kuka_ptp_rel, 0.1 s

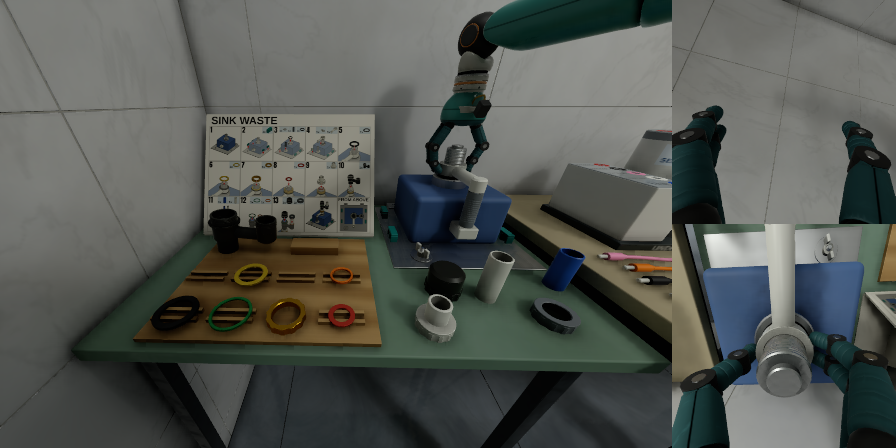R joints 73 78 -55 64 91 -89 -59, 524 -518 148, -5 1 -100, 46 89 -1, 54, tips 0 -36 145, 12 35 146, -12 35 147. L joints 165 -17 43 58 98 104 -166, 357 34 901, 91 40 -10, 0 -23 -97, 126, tips 0 75 145, 12 -74 147, -12 -74 147. Torso joints 445. Base. Head -27 29. Camera 186 -41 278, 78 -40 -48, -46 -89 0

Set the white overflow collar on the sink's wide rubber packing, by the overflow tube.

R: GRIP(59.5)
R: SET_thumb({thumb_x 0.0, thumb_y -1.7, thumb_z -0.1})
R: SET_index({index_x 0.0, index_y 2.0, index_z 0.0})
R: SET_middle({middle_x 0.0, middle_y 2.0, middle_z 0.0})
